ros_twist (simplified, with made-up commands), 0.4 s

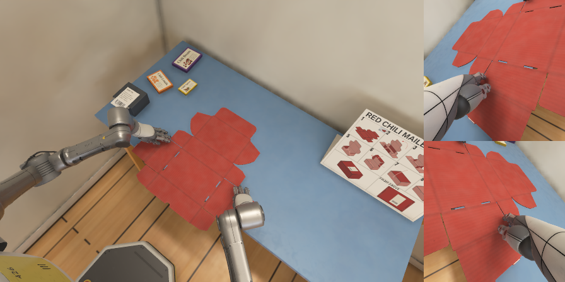R 597 -243 822, -24 -16 -96, 81 51 -29, 39, tips 30 105 101, 28 155 105, 5 165 112, -19 156 106. L 590 253 823, -25 15 -96, -82 48 29, 39, tips 31 -105 101, 28 -155 105, 5 -165 111, -19 -156 106. Base. Camera 367 -247 1828, 38 25 -89, 60 -80 3

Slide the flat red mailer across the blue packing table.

right_twist: {linear: {x: -0.001, y: -0.001, z: -0.001}, angular: {x: 0.00, y: 0.00, z: 0.00}}
right_gripper: {position: 0.041}
right_thumb: {thumb_x: 0.000, thumb_y: 0.000, thumb_z: 0.000}
right_index: {index_x: 0.000, index_y: 0.000, index_z: 0.000}
right_middle: {middle_x: 0.000, middle_y: 0.003, middle_z: -0.009}
right_ring: {ring_x: 0.000, ring_y: 0.000, ring_z: 0.000}
left_twist: {linear: {x: 0.000, y: -0.002, z: -0.002}, angular: {x: 0.00, y: 0.00, z: 0.00}}
left_gripper: {position: 0.037}
left_thumb: {thumb_x: 0.000, thumb_y: 0.000, thumb_z: 0.000}
left_index: {index_x: 0.000, index_y: 0.000, index_z: 0.000}
left_middle: {middle_x: -0.001, middle_y: -0.003, middle_z: -0.002}
left_ring: {ring_x: 0.000, ring_y: 0.000, ring_z: 0.000}
cmd_vel: {linear: {x: 0.000, y: 0.000}, angular: {z: 0.000}}
